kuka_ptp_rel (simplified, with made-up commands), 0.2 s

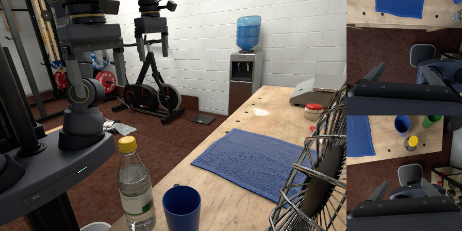R joints -46 32 4 74 -15 90 55, 375 70 1177, 0 0 -100, -6 -100 0, 90. L joints 36 -18 16 98 -14 93 -25, 266 370 1201, 0 0 -100, -5 -100 0, 104. Torso joints 537. Camera 754 -178 1271, -57 73 -38, 81 59 -7

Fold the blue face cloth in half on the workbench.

R: PTP_REL {A1 -0.18, A2 2.98, A3 -1.57, A4 -0.75, A5 1.73, A6 -2.83, A7 7.30}
R: GRIP(61.1)
L: PTP_REL {A1 -1.08, A2 4.68, A3 -1.67, A4 -0.27, A5 -1.59, A6 -4.06, A7 -7.50}
L: GRIP(64.5)
